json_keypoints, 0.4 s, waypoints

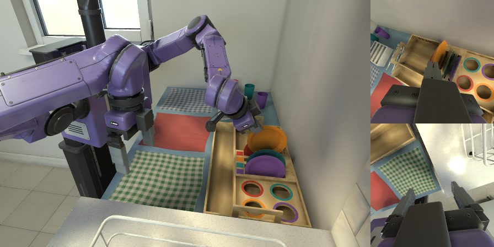R 348 -260 1066, 0 0 -100, 0 -100 0, 94. L 572 36 1008, 41 56 -72, 47 -81 -36, 3. Base. Camera 621 -588 1405, -35 77 -54, 92 40 -2
{"right": {"points": [348.3, -259.9, 1186.5, 348.3, -202.8, 1066.5, 348.5, -316.8, 1066.5]}, "left": {"points": [523.6, -30.7, 1095.1, 577.7, 26.9, 1004.1, 567.2, 45.2, 1012.2]}, "base": [0.0, 0.0, 0.000]}

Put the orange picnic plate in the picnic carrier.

{"right": {"points": [348.1, -260.0, 1186.5, 348.0, -203.0, 1066.5, 348.3, -317.0, 1066.5]}, "left": {"points": [523.5, -30.9, 1058.1, 577.2, 27.7, 967.6, 567.9, 43.8, 974.7]}}
